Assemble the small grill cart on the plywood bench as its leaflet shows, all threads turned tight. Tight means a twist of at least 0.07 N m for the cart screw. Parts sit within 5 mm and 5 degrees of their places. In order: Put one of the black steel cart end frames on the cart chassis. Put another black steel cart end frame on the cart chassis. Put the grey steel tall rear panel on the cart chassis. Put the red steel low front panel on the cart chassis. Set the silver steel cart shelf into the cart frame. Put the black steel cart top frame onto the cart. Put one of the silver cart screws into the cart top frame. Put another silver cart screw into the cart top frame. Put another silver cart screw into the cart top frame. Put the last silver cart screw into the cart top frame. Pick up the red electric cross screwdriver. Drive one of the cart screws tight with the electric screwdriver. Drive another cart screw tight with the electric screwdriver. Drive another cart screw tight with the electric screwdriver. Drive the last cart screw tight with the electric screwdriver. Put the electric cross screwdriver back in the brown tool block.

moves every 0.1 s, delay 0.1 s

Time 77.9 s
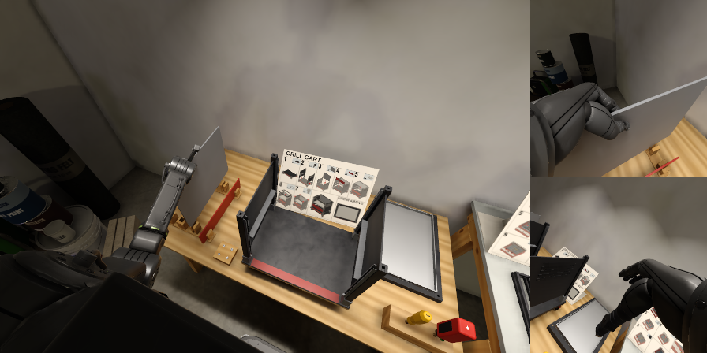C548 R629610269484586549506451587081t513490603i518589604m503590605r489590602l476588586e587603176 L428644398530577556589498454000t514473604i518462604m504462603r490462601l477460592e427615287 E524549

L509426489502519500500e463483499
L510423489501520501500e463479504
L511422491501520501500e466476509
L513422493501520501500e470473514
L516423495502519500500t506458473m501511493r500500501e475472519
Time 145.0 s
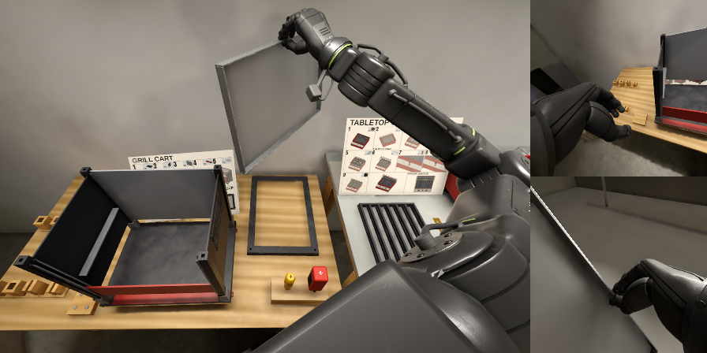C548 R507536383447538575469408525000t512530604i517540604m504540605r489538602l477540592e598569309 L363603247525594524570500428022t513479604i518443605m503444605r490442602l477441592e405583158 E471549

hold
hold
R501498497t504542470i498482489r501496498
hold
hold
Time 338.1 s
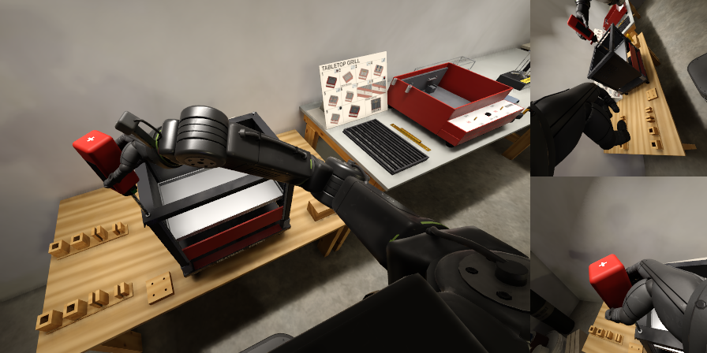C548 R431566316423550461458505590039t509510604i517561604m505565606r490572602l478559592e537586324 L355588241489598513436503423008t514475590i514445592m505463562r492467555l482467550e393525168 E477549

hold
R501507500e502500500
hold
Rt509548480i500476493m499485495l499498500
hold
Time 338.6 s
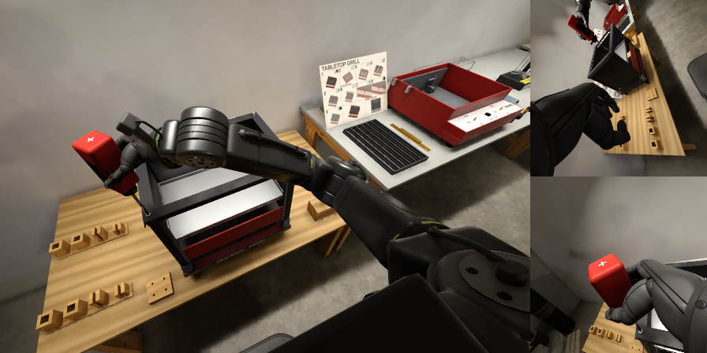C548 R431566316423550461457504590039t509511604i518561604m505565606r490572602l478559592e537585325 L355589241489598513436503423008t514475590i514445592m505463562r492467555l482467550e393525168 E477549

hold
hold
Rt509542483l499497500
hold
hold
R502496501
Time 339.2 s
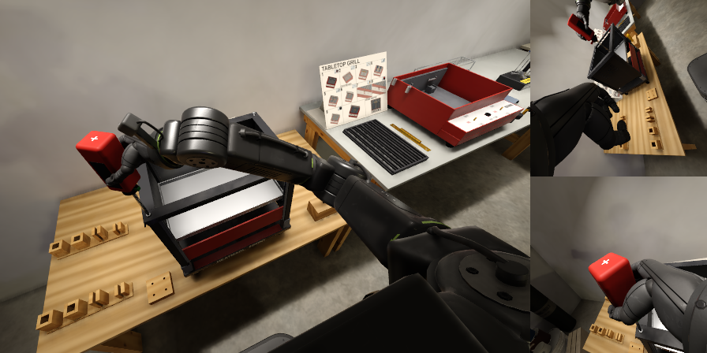C548 R431566316423550459456505589032t509517602i521560604m506564606r490573602l478562592e538585325 L356589241489598513436503423008t514475590i514445592m505463562r492467555l482467550e393525168 E477549

R502487501
R501478501e492482508
R501470503e495471513
R496466513500505501500e491467513
R491466525501507501500t513541484r501493500l502497500e487469511
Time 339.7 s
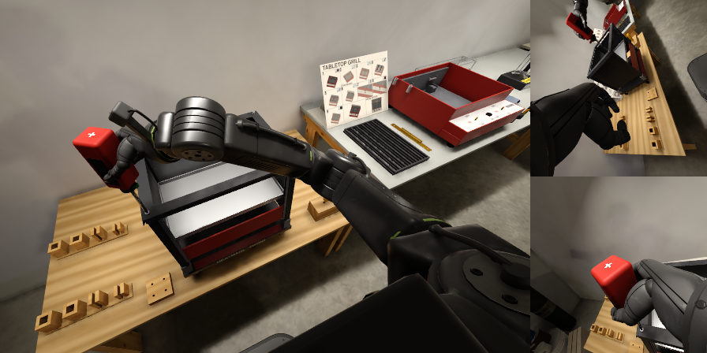C548 R431562315423549459457506590032t506517602i519560604m504564606r489573602l476563592e537582325 L356589241489599513436503423008t514475590i514445592m505463562r492467555l482467550e394525166 E477549

R483482539501509499500t507541483i497476492r501493500l501497500
R474492553501510499500
R469498561501511499500
R468500564501511500500
R469499562501511500500t505540483m500487495e471484497
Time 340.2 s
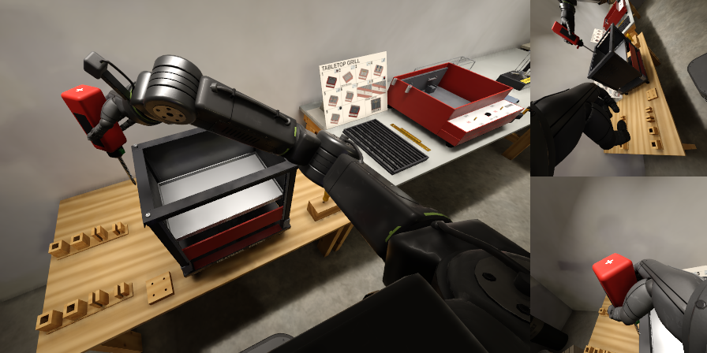C548 R420555336419551470469506595032t509517602i516561604m504563606r489572602l475561592e528572328 L356589241489599513436503423008t514475590i514445592m505463562r492467555l482467550e393525167 E477549

R471499561501512500500e470482496
R471499561501512500500e464479494
R470500562501512500500t505540484e461477491
R469501562501512500500e457472488
R471502558501511500500e457466486
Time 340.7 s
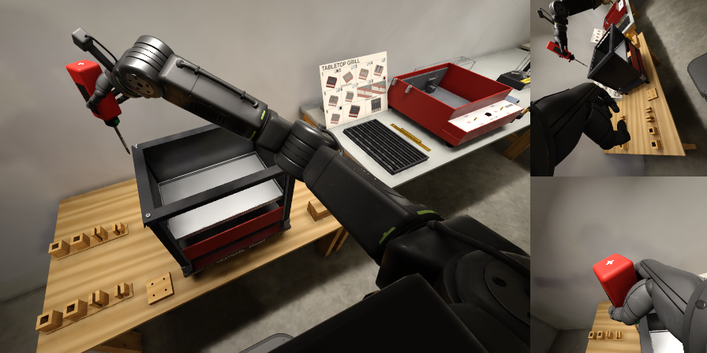C548 R408555359416551481482505598032t507517602i516561604m504563605r489572602l475561592e518565327 L356589241489598513436503423008t514475590i514445592m505463562r492467555l482467550e393525167 E477549

R479509544501509500500t504540484e467472488
R489515527501507500500e480483492
R497514513e490492496
hold
hold
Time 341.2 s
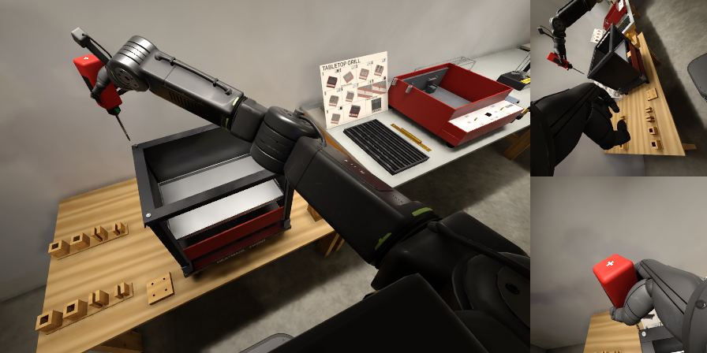C548 R400559373414551490491505599032t505517601i516561604m504563605r489572602l475562592e507556323 L356589241489599513436503423008t514475590i514445592m505463562r492467555l482467550e394525167 E477549

R502501500
hold
hold
Rt505540484i501476493l503498500
hold
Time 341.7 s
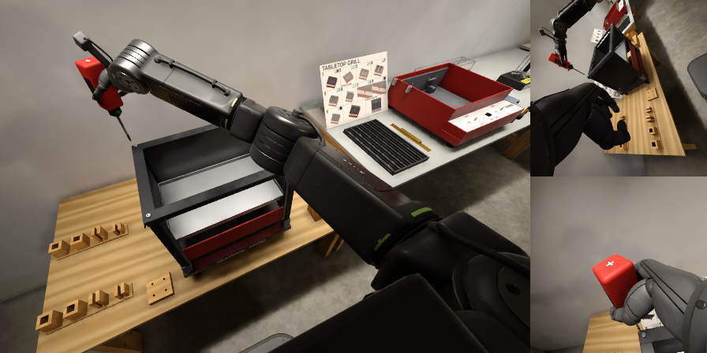C548 R400560374414551491492505600032t505517601i516561604m504563605r489572602l475562592e507556323 L356589241489599513436503423008t514475590i514445592m505463562r492467555l482467550e393525167 E477549

hold
Ri499478494m500487496r500493500l502498500
hold
hold
hold
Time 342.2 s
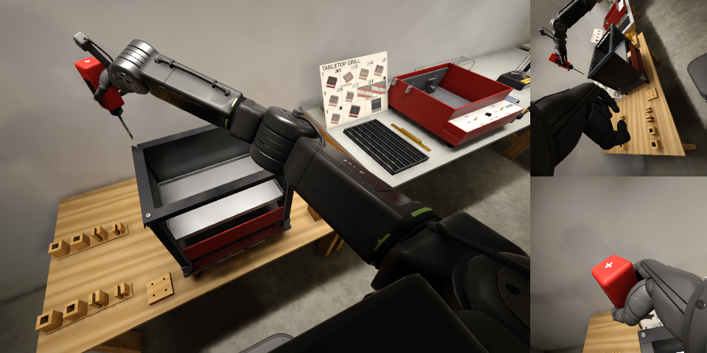C548 R400560374414551491492505600032t502518601i519560604m505564606r489574602l476565592e507556323 L356589241489599513436503423008t514475590i514445592m505463562r492467555l482467550e393525167 E477549

hold
hold
hold
Rt508539485r500493499l501497500
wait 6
R502499498499500499500
R502500498498500499500e498494499
R502502498497500499500e499491500
R502502499497500499500t509539485r499492500l500497500e498490500
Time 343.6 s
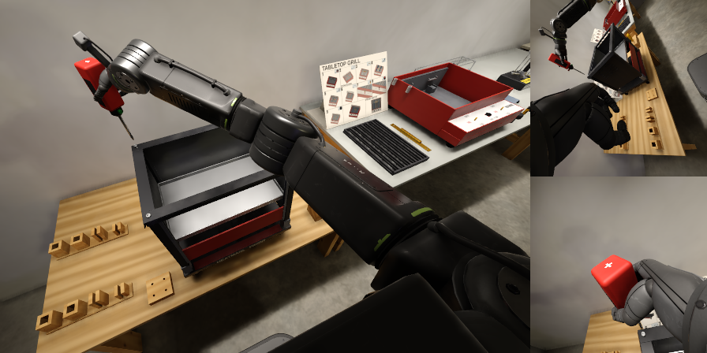C548 R400561374415551490492506600032t502518601i519560604m505564606r489574602l476565592e506556323 L356589241489599513436503423008t514475590i514445592m505463562r492467555l482467550e393525167 E477549

R502502500497500499500e499492498
R502502499e496494499
R502502499e497496499
R503502499t509539485l501496500e499494501
R503502499e501496500
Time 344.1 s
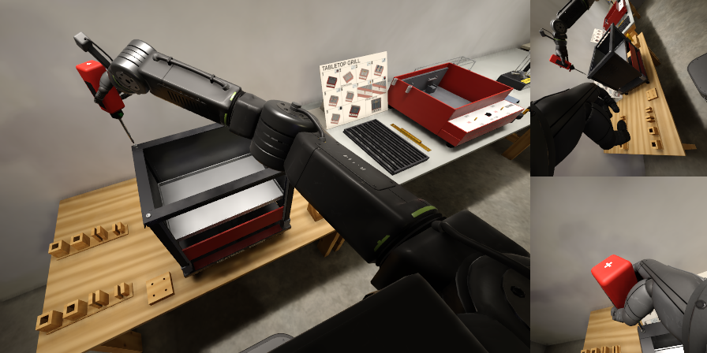C548 R400562374415552488492509599032t503518601i518561604m505564606r489574602l475564592e507553323 L356589241489599513436503423008t514475590i514445592m505463562r492467555l482467550e393525167 E477549

R503502499e501496500
R503502498e500497500
R503502499e499497500
R503501499
R503501499
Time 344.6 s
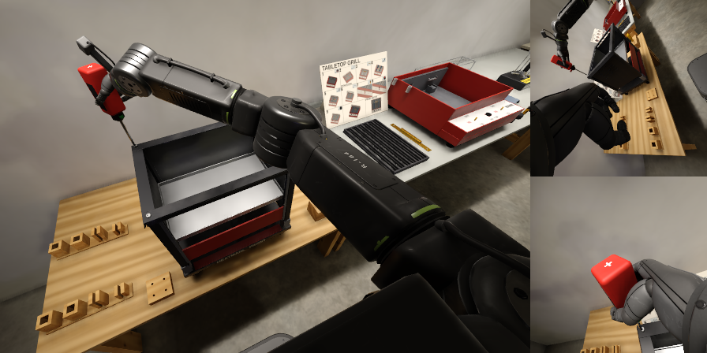C548 R400564374415552488492509599032t504517601i518561604m505563606r489574602l475564592e507552324 L356589241489599513436503423008t514475590i514445592m505463562r492467555l482467550e393525167 E477549

hold
R502502499
hold
hold
hold
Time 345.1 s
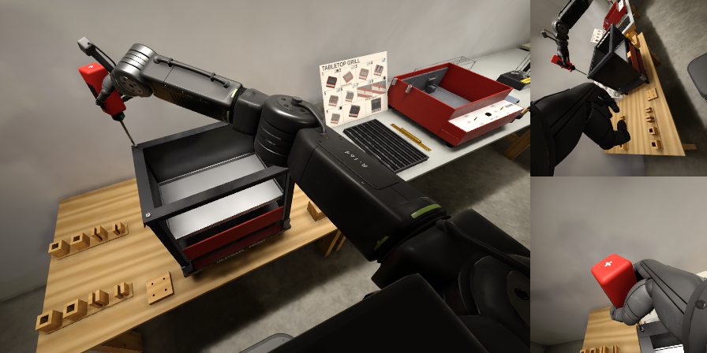C548 R400564374415552488492509599032t505517601i519561604m505563606r489573602l476563592e507552324 L356588241489599513436503423008t514475590i514445592m505463562r492467555l482467550e393525168 E477549

R501502499
R501503499
hold
R502504498
hold
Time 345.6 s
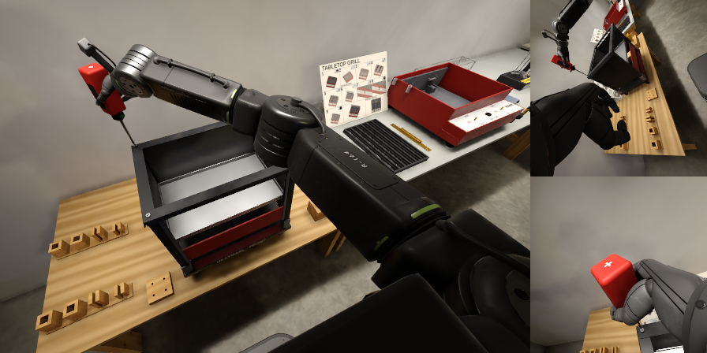C548 R400564374415552489492508599032t504517601i519560604m505564606r489574602l476564592e507552324 L356588241489599513436503423008t514475590i514445592m505463562r492467555l482467550e393525168 E477549

hold
R501504499
Rt506540484i499478494m498487496
hold
R501504500
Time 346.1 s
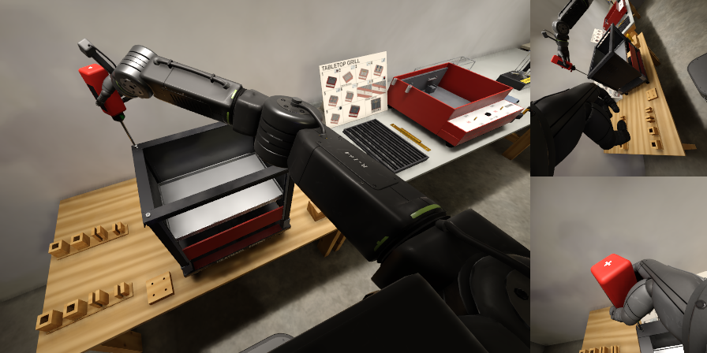C548 R400564374415552489492508599032t505517601i519560604m505563606r489573602l476563592e507552324 L356588241489598513436503423008t514475590i514445592m505463562r492467555l482467550e393525168 E477549

Ri497480494l499496500
R502504499
R502504499
hold
R501505500
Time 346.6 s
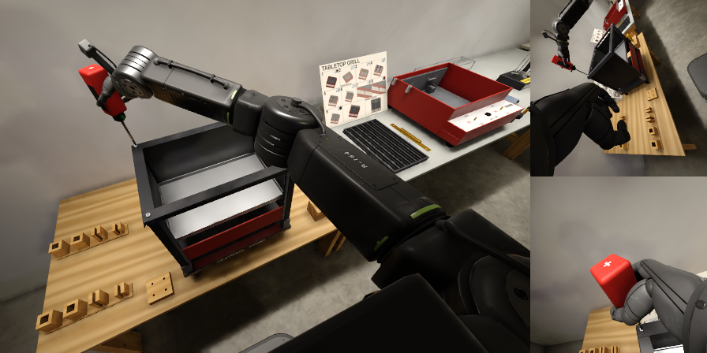C548 R400564374415552489492508599032t505518601i519560604m504564606r489574602l475564592e507552325 L356588241489598513436503423008t514475590i514445592m505463562r492467555l482467550e393525168 E477549

Ri498479494l501495500
hold
hold
hold
R501505499
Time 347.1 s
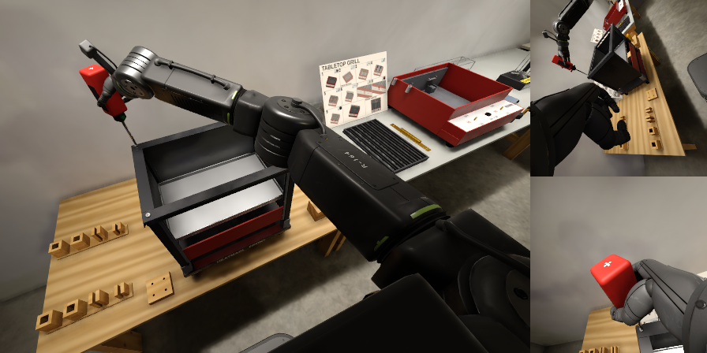C548 R400564374415552489492508599032t505517601i519560604m504564606r489574602l475563592e507552325 L356588241489598513436503423008t514475590i514445592m505463562r492467555l482467550e393525168 E477549

hold
hold
R501505499
hold
hold
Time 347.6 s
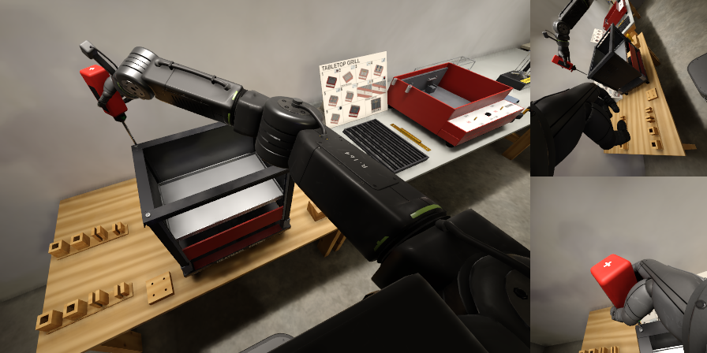C548 R400565374415552489492508599032t505517601i519560604m504564606r489573602l475563592e507552325 L356588241489598513436503423008t514475590i514445592m505463562r492467555l482467550e393525168 E477549

hold
R501505499t505540484l501496500
hold
hold
R501505499
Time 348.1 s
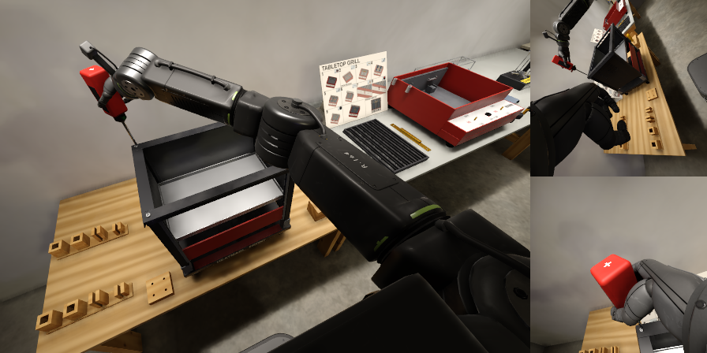C548 R400565374415552489492508599032t504518601i519560604m504564606r489574602l475564592e508553325 L356588241489598513436503423008t514475590i514445592m505463562r492467555l482467550e393525168 E477549

hold
hold
R501506500
hold
hold
